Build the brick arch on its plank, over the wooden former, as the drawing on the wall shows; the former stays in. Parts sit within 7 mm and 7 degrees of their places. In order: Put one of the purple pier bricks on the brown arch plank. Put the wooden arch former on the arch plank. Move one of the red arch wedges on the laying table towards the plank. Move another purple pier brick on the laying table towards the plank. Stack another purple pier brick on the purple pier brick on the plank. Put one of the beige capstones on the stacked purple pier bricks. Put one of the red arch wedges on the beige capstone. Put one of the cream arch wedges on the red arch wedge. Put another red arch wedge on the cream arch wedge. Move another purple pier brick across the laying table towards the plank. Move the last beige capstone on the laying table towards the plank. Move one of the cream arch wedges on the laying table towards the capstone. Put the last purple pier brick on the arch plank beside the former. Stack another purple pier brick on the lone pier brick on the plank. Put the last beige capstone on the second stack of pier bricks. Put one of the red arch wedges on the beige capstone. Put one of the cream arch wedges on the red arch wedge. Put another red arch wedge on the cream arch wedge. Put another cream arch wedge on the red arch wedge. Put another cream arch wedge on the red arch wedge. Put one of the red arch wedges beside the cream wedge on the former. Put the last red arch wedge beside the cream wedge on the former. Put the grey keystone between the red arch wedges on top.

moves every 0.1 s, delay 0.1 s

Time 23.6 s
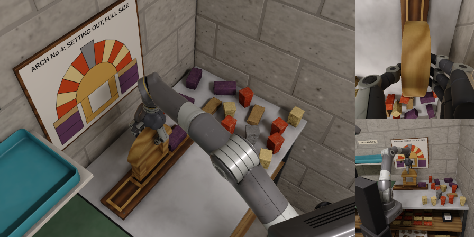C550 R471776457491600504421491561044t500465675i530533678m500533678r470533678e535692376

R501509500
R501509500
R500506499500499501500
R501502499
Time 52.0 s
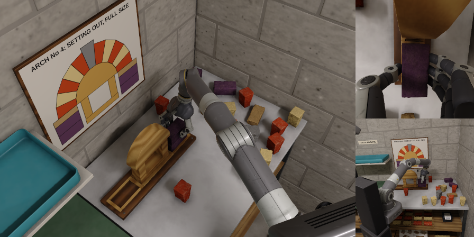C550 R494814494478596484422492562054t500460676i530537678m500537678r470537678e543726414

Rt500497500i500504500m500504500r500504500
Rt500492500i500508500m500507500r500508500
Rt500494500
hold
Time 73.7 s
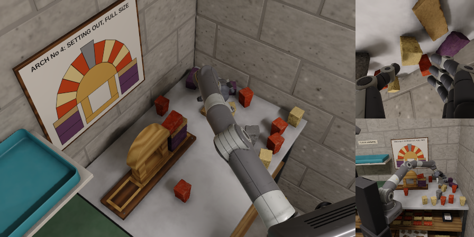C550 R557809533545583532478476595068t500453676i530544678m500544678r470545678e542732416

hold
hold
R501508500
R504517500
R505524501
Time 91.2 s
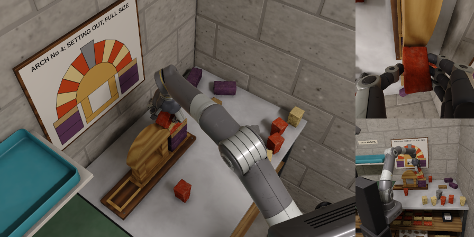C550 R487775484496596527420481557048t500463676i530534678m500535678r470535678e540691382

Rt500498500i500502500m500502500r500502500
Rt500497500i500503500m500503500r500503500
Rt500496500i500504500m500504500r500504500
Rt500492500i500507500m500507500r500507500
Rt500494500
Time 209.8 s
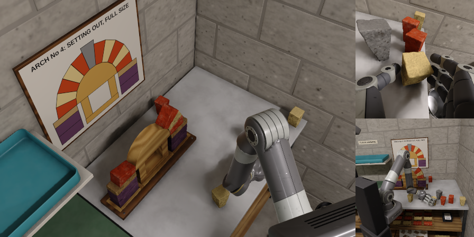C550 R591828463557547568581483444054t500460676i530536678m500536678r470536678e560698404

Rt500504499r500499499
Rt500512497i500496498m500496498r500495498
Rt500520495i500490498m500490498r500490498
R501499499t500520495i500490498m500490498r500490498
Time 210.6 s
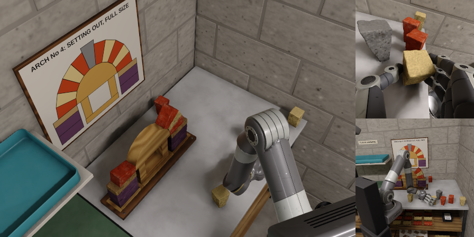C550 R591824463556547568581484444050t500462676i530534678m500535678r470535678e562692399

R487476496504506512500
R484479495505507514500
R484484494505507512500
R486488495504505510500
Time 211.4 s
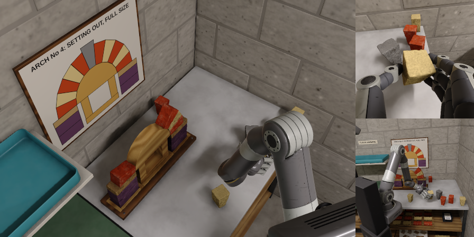C550 R582812460552555566574510433050t500462676i530534678m500535678r470535678e568681388

R491495496502502504500
R481492493503504508500e504494492
R475489490504506511500e506492488
R473488490505508514500
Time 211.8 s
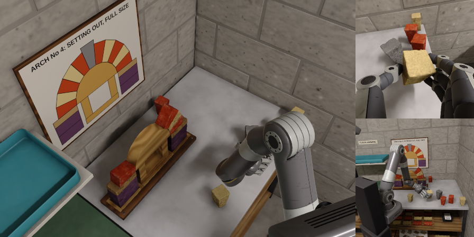C550 R577810458550557565570518431050t500462676i530534678m500535678r470535678e570679384

R470488490505509515500
R470488490505510515500
R471488490505510515500
R472488490504510515500
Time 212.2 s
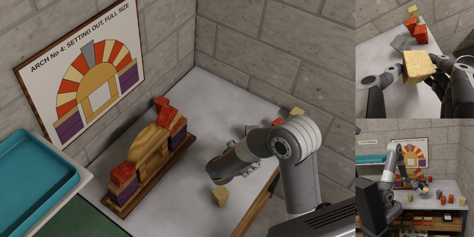C550 R562804453545563563550541423050t500462676i530534678m500535678r470535678e570676378

R472488490504510515500
R472488491504510515500
R473489491504510515500
R473488491503511515500
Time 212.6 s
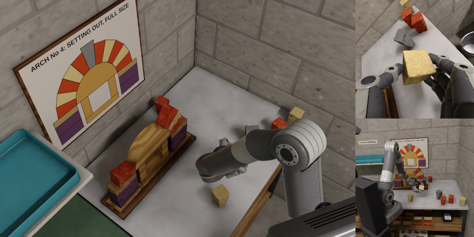C550 R549800449539569561526555421050t500462676i530534678m500535678r470535678e571673372

R473488490503511514500
R472488491503511514500
R473489491503512514500
R473489491503512515500
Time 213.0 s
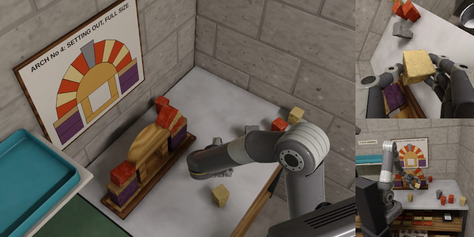C550 R537795445534575557498562421050t500462676i530535678m500535678r470535678e571672369

R474489491502511514500
R473488490502511514500
R473488490502512514500
R474489491501513514500
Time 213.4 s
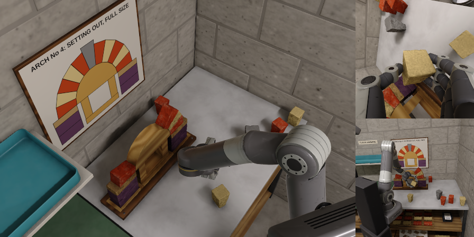C550 R526791441528579555474561425050t500462676i530535678m500535678r470535678e571671366

R473489491501513514500
R473489491501513513500
R474488490501513513500
R474489490500512513500
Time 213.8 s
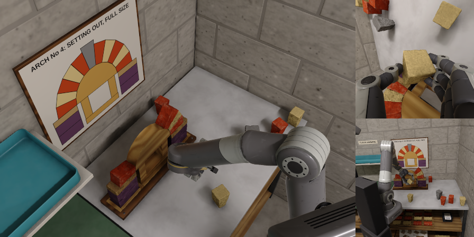C550 R514786437522583551447554435050t500462676i530535678m500535678r470535678e570671365

R473489491500513513500
R473489491500513513500
R473489491500513513500
R474488491499514513500
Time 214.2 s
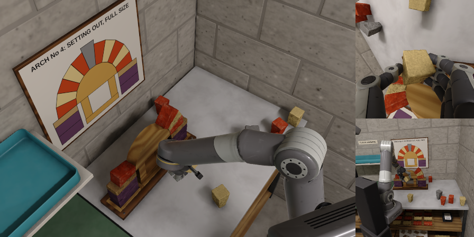C550 R502782433515587548425542448050t500462676i530535678m500535678r470535678e569671365

R474488491499514512500e497502505
R473489491499513512500
R474490492499514512500
R474490492498514512500
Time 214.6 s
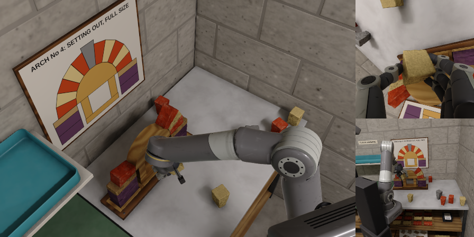C550 R489777429508589544410525466050t500462676i530535678m500535678r470535678e566672367

R473490492498514512500
R473490492498514512500
R473490493498514511500
R473491493497514511500
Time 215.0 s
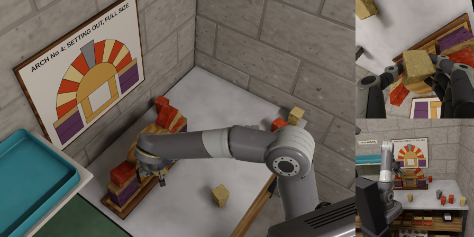C550 R476773425501592540401506490050t500462676i530535678m500535678r470535678e563674368

R474492495497514512500
R474493496497514512500
R474495497496515511500
R473497499495515510500t500522494i500490498m500490498r500490498
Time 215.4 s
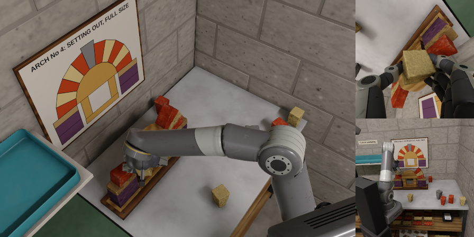C550 R465770423494593536401490510050t500462676i530534678m500535678r470535678e558676371

R473499501496514510500
R474500502496514511500
R476502503495515511500
R477505505495515510500
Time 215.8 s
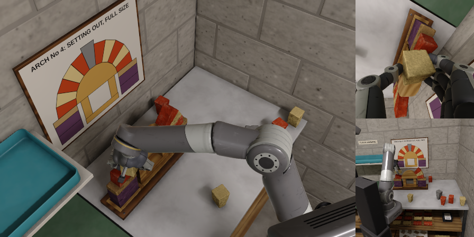C550 R452771424487594531410476537050t500462676i530535678m500535678r470535678e552681375

R480508506495514509500
R484509505496512508500
R491511505497508506500
R498513505498504503500
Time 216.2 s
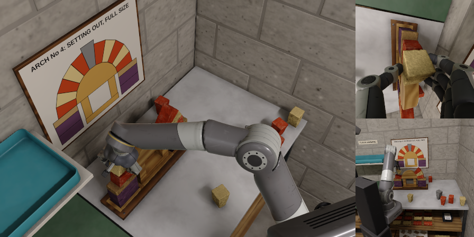C550 R444775426482594528421469553050t500462676i530535678m500535678r470535678e548685379

R501508503
hold
hold
hold
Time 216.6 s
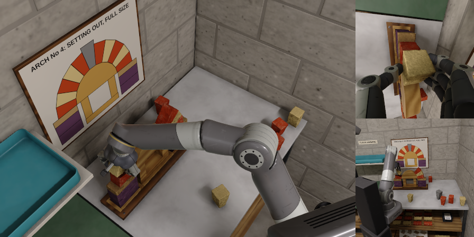C550 R444778427481594527423469555050t500462676i530535678m500535678r470535678e548685380

R502505503
R503510505500500501500
R503511504
R503508502
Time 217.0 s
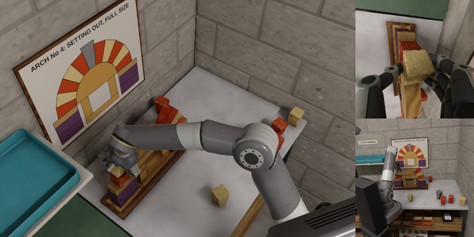C550 R445782428480594527423468555050t500462676i530535678m500535678r470535678e548686381

R502506501
R501504502t500517496i500492499m500492499r500492499e500503505
R501502501t500506499i500497500m500497500r500497500
R501500501t500499500i500501500m500501500r500501500
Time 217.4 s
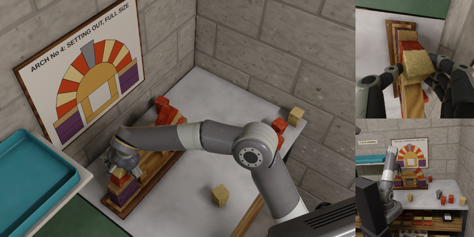C550 R445785429480594527423468555050t500462676i530535678m500535678r470535678e548687382

Rt500498500i500502500m500502500r500502500
Rt500497500i500503500m500503500r500503500
Rt500496500i500504500m500504500r500504500
Rt500492500i500508500m500508500r500508500
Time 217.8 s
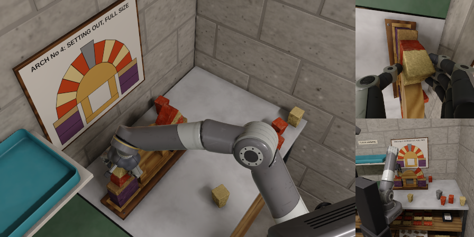C550 R446785429480594527423468555058t500457676i530539678m500539678r470539678e548687382

Rt500494500
Ri500505500
hold
R500496499
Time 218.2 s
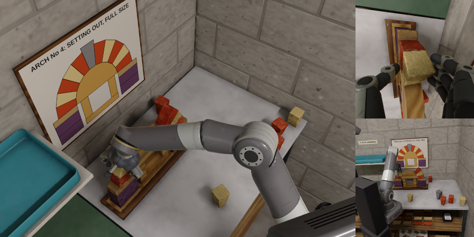C550 R446785429480594527423468555069t500453676i530545678m500545678r470545678e548687382

R499489497i500501500m500501500
R497479495
R496470494
R496464496500502501500t500501500i500499500m500499500r500499500
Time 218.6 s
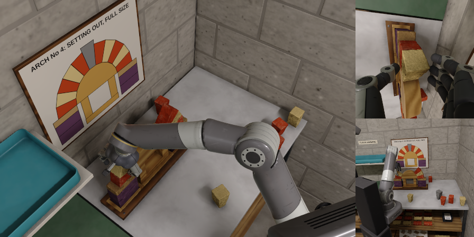C550 R444776427480594527423468555069t500453676i530545678m500545678r470545678e549685380

R496461502499505504500
R499466513498508507500
R503478528497511509500
R507488541497513511500
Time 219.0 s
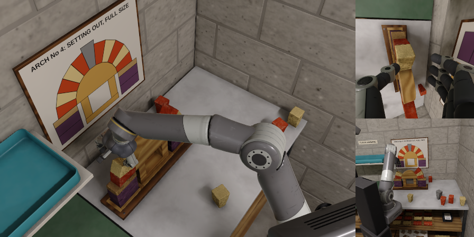C550 R444762433474593527433463564068t500453676i530544678m500545678r470544678e553682379

R509495546497513512500
R510497548496512513500
R510500550496512513500
R511502552496512512500
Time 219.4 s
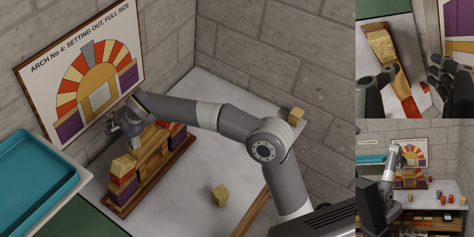C550 R448760454463588528455456578068t500453676i530544678m500544678r470544678e558684386

R511504551496512512500e513512525
R511504550495512513500
R513505550495511513500
R513506550495511512500
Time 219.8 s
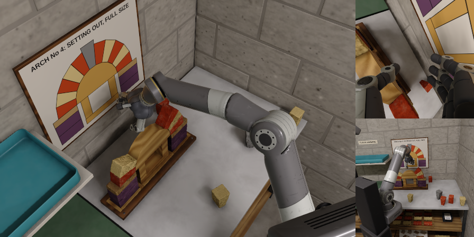C550 R454762480451582530481457588068t500453676i530544678m500544678r470544678e563690397

R514508550494511512500
R514509550494511513500
R515510550494510513500
R516511547494510513500
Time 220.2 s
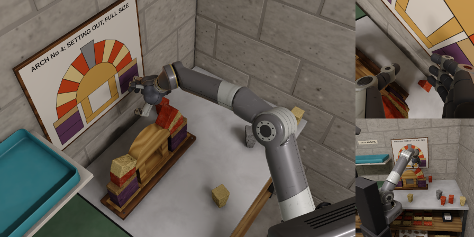C550 R460767502441575530504465594068t500453676i530544678m500544678r470544678e568700409

R518514546494510513500
R520518542494510514500
R523523538494510515500
R525528533495509515500
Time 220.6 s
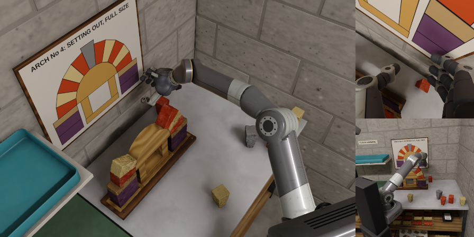C550 R468774518433566533522476595068t500453676i530544678m500544678r470544678e576713420

R526531528495508515500
R527534524495508516500
R529537522495508516500
R528538518495507516500
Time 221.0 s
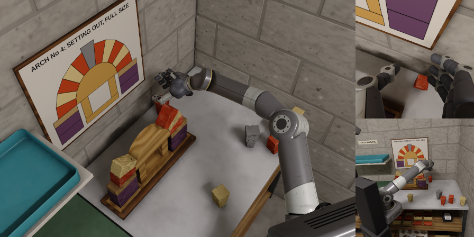C550 R481791531422551537539493592068t500453676i530544678m500544678r470544678e591728428

R525538514496506515500
R521535510497504512500
R514528507497503509500
R508518505498502506500
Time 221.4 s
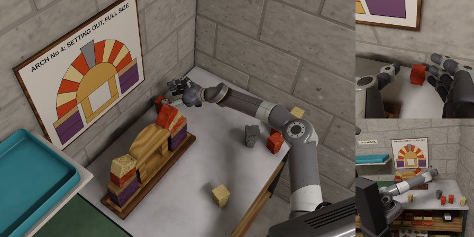C550 R489803535418540540545504589068t500453676i530544678m500544678r470544678e604748432

R503508501
R501502500500500501500
hold
hold
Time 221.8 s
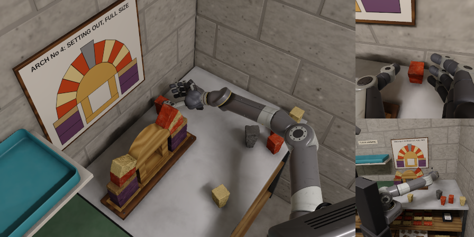C550 R490806536417538540545505589068t500453676i530544678m500544678r470544678e606752433

hold
R499499499
R498500499
hold
hold
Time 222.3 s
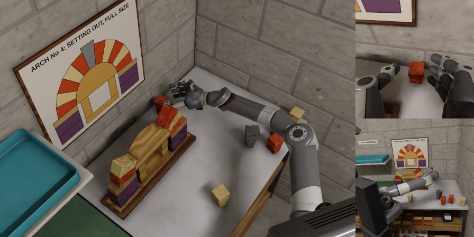C550 R489806535417538540545505589068t500453676i530544678m500544678r470544678e605752433

hold
R497508502
R493517504
R490524507
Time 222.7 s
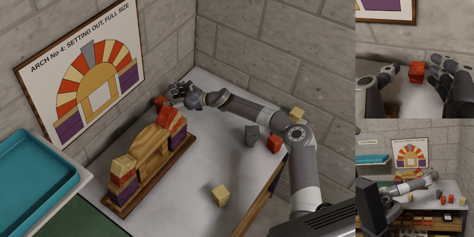C550 R488809536417538540545505589068t500453676i530544678m500544678r470544678e603755433

R489526508
R489528508
R488528508
R490524507
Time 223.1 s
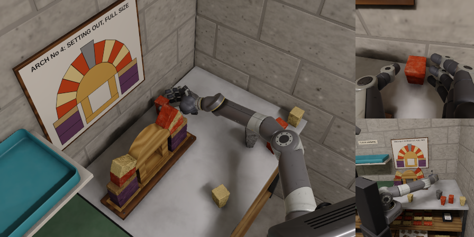C550 R482823540416538540545505589068t500453676i530544678m500544678r470544678e594766434

R492519505t500504500i500496500m500496500r500495500
R495514504t500512500i500488500m500488500r500488500
R496510503t500512500i500488500m500488500r500488500
R498505501t500508500i500494500m500494500r500499500
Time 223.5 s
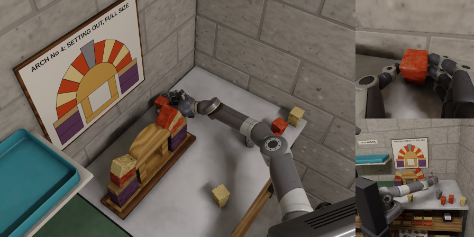C550 R480828542417538540545505589051t500461676i530536678m500536678r470536679e587772434

Rt500504499i500499499m500499499r500498499
Rt500512497i500495498m500495498r500494498
R499500500t500519494i500490497m500490497r500489497
R499499500t500520494i500489498m500489498r500489498
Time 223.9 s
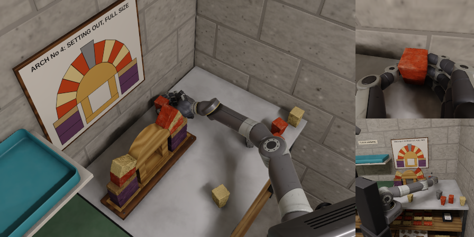C550 R479829541417538540545505589048t500464675i530535678m500535678r470535678e587772434

R501493501t500521494i500487498m500487498r500487498
R501485501e505493501
R501474501500498498500i500487497m500487497r500487497
R501468499500496495500
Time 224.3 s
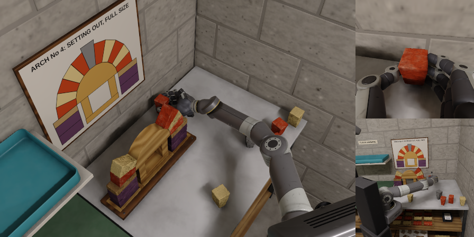C550 R480823542417539539544505590047t500464675i530534678m500534678r470535678e588769434

R500467498500496493500
R499472497500496493500
R499483498500497495500
hold
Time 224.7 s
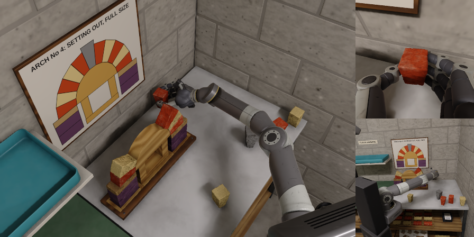C550 R480812541419547535540501592047t500464675i530534678m500534678r470534678e585757434

R500499500
hold
hold
hold
R496487493501498497500
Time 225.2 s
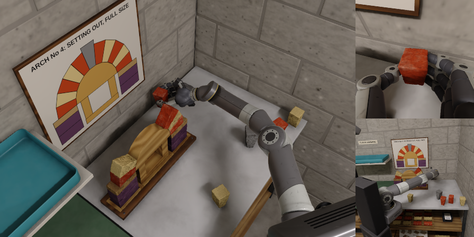C550 R479812541419547534539501592047t500464675i530534678m500534678r470534678e584757434

R491474485501495493500
R487463478501492489500
R484460474502491487500
R482459472502489486500
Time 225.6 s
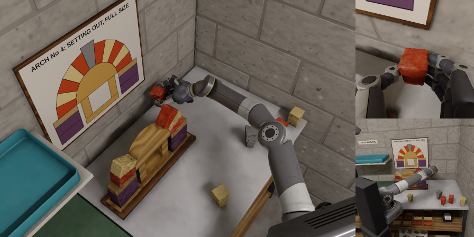C550 R475801534422556528531495595047t500464675i530534678m500534678r470534678e580741432

R481459469502488485500
R480461467502488485500
R479463464502487486500
R480466461502486487500
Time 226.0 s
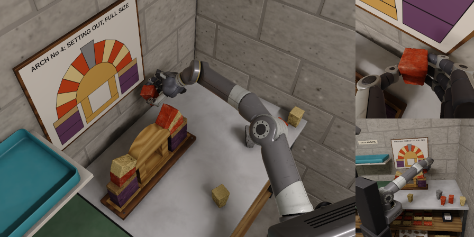C550 R466782518434573516509486599047t500464675i530534678m500534678r470534678e567727425

R481469458501486487500
R483472455501486488500
R484473453502485489500
R487475452501485490500
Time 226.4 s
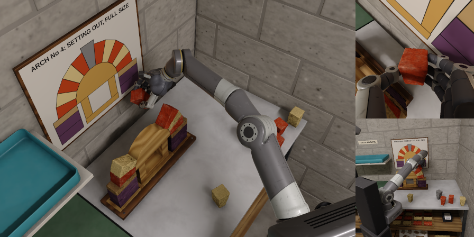C550 R458770498446584505485484597047t500464675i530534678m500534678r470534678e558718418

R488477451500485490500
R488478451500484490500
R488479450500483491500
R489481449499483491500
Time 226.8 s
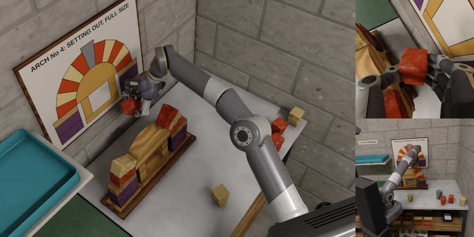C550 R453762480457590496464486592047t500464675i530534678m500534678r470534678e550711410

R490484449498483491500
R491490449497483492500
R494496450496483492500e484501489
R497502452495483492500e485504491
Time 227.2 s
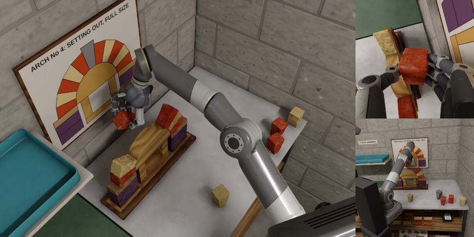C550 R449756457471594485440494580047t500464675i530534678m500534678r470534678e542709403

R497507455494483493500e485504492
R498513460494484493500e486506494
R500518467494486494500e487508496
R501521480495490496500e493509500
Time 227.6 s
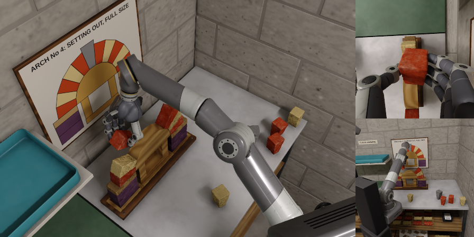C550 R449760439486595472423507563047t500464675i530534678m500534678r470534678e537711401

R501519491497494498500e498507503
R502510498e500503502
R501502499
hold
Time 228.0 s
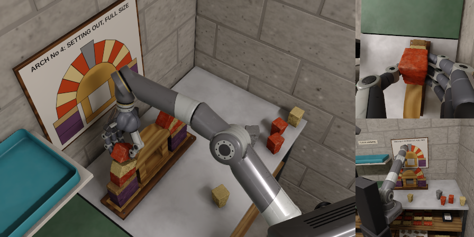C550 R449767435491594468419511557047t500464675i530534678m500534678r470534678e537712401

hold
hold
R501499500
R501502500
